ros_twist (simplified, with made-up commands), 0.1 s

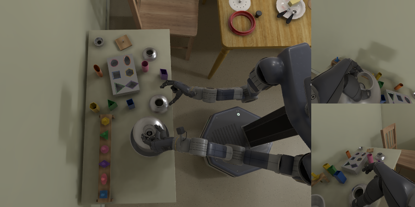R 485 -329 128, 78 8 -63, 10 -99 0, 87, tips 15 -5 125, 24 98 126, 6 97 126, -10 40 66, -21 39 60. L 638 -140 326, 25 -77 -58, -95 -31 0, 35, tips 13 -11 124, 13 -78 125, 6 -45 63, -10 -43 56, -22 -42 51. Base. Camera 675 33 1499, -8 -24 -97, -95 31 1

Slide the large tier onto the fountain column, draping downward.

right_twist: {linear: {x: 0.000, y: 0.000, z: 0.000}, angular: {x: 0.00, y: 0.00, z: 0.00}}
right_gripper: {position: 0.087}
right_thumb: {thumb_x: 0.000, thumb_y: 0.000, thumb_z: 0.000}
right_index: {index_x: 0.000, index_y: 0.000, index_z: 0.000}
right_middle: {middle_x: 0.000, middle_y: 0.000, middle_z: 0.000}
right_ring: {ring_x: 0.000, ring_y: 0.000, ring_z: 0.000}
right_little: {little_x: 0.000, little_y: 0.000, little_z: 0.000}
left_twist: {linear: {x: -0.003, y: -0.002, z: -0.042}, angular: {x: 0.00, y: 0.00, z: 0.00}}
left_gripper: {position: 0.020}
left_thumb: {thumb_x: 0.000, thumb_y: 0.000, thumb_z: 0.000}
left_index: {index_x: 0.000, index_y: 0.000, index_z: 0.000}
left_middle: {middle_x: 0.000, middle_y: 0.000, middle_z: 0.000}
left_ring: {ring_x: 0.000, ring_y: 0.000, ring_z: 0.000}
left_little: {little_x: 0.000, little_y: 0.000, little_z: 0.000}
cmd_vel: {linear: {x: 0.000, y: 0.000}, angular: {z: 0.00}}
